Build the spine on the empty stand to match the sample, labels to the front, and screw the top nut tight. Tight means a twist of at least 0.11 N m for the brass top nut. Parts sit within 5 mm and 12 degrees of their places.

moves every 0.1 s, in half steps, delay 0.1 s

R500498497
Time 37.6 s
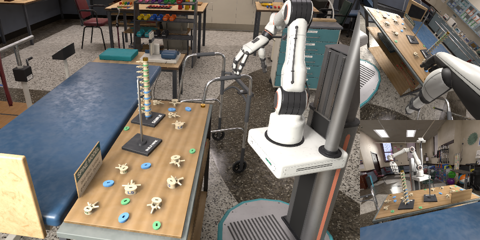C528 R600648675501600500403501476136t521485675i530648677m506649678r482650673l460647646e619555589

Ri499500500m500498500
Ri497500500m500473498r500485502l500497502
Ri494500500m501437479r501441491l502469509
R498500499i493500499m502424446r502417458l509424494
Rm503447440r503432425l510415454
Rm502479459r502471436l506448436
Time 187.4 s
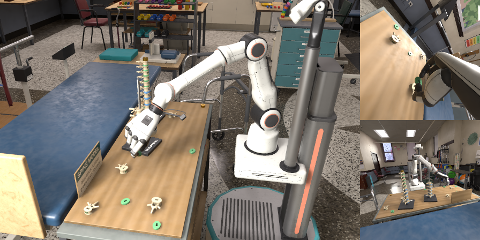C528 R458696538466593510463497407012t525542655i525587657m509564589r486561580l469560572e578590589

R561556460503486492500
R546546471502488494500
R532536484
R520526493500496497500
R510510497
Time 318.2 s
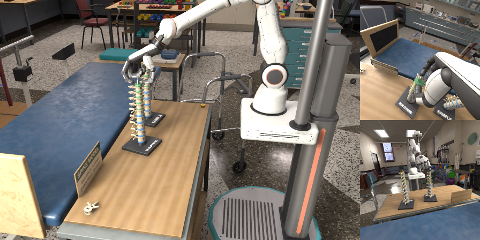C528 R452635596495594466402502520019t524538655i524595657m509562604r486557591l470555581e584534599

R494458495501498498500m500500501r500500502
R486460485502496497500t500498500i500503500r500500502l500501502
R472478464504494498500
R459498441507494498500
R451520415508492496500
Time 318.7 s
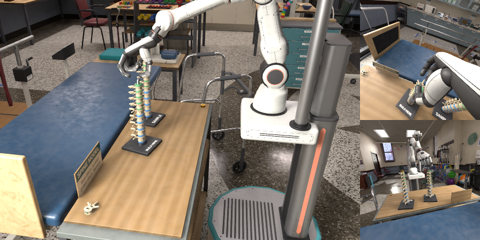C528 R447627591497595468401503517022t524536655i524597657m509561605r486557594l469555584e580535598

R447532399510492497500
R453544391510494497500
R460550389507496498500
R469558390502500497500
R478566395501502496500
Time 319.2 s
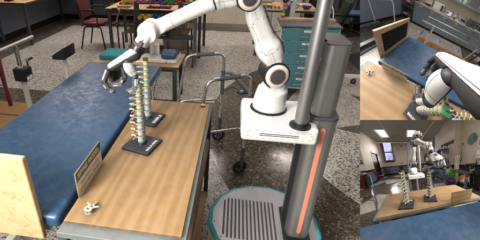C528 R435636567503597476401506512022t524536655i524598657m509562605r486557594l469555584e566541592

R487572399501504496500
R493578401501506496500
R497576402502506497500
R501574400501504498500
R505572395
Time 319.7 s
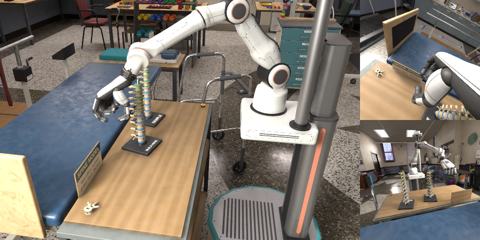C528 R431656539508597478402512516022t524536655i524598657m509562605r486557594l469555584e552551580

R507568396
R508566394499500504500
R504568396498502506500
R493570401496508509500
R482574405492514511500
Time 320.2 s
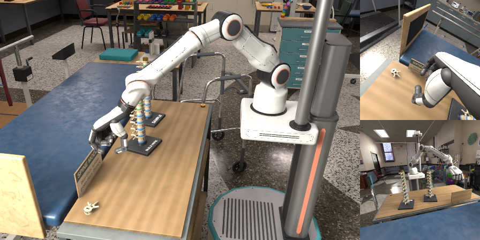C528 R431677507506597478402510518022t524536655i524598657m509562605r486557594l469555584e543567562

R466580418489520515500
R453580436487526515500
R456574455488524513500
R465566470489518512500
R479552482493510510500
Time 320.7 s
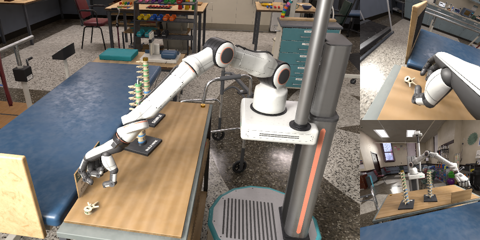C528 R420698488491595470406502535022t524536655i524598657m509562605r486557594l469555584e536590550

R489538487
R498518493
R500506500
hold
hold
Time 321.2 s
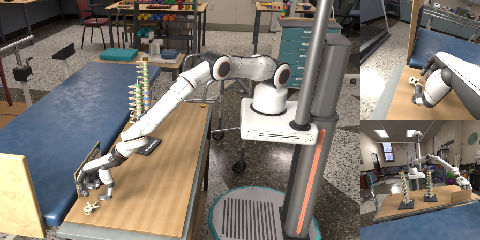C528 R417705486487594469407500538022t524536655i524598657m509562605r486557594l469555584e534596548

hold
hold
hold
R500494503
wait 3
R494504491
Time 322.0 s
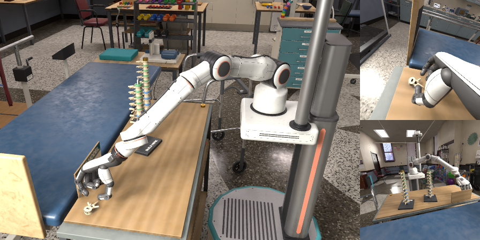C528 R417705486487594469407500538022t524536655i524598657m509562605r486557594l469555584e534596548

R485514479
R482534474
R479548475
R486546485499502502500
R496532495t500505500i500497500
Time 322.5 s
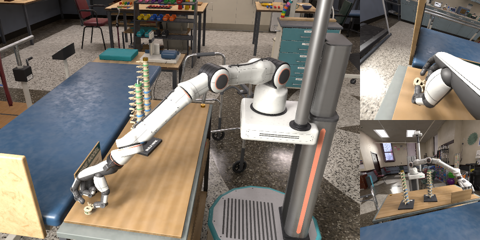C528 R413714480488594469407500538022t524536655i524598657m509562605r486557594l469555585e532614545

R500516500t500507500i500495500
Ri500495500
Rt500502500i500495500
Rt500497499i500499499
R503498502t500499498i501497498m500500498r500500498l501500498
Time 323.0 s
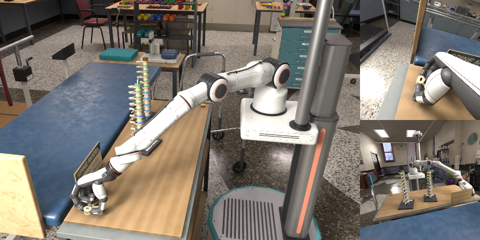C528 R412717480487594468408500538015t524541655i524593657m509561605r486557594l469555584e532617545

Rt500503498i501496498m500499495r500500496l501501496
Rr500500496
Rt501506499i501495499m500500495r500500496l501501496
Rm500500495r500500496l501501497
Rr500500496l501501497
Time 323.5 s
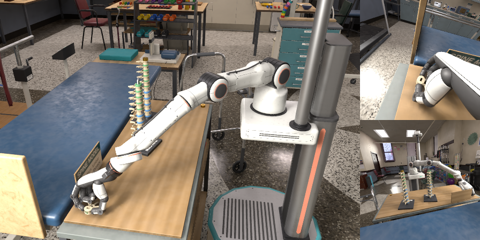C528 R412717480487594468408500538013t524541654i525591656m509561599r486557589l470557579e532617545

Ri500494498m500500496r500501496l500501497
Rt500506498m500500496r500501496l500501497
Rm500500496r500501496l500501497
Rm500501497r499501496l500501497
R503494502
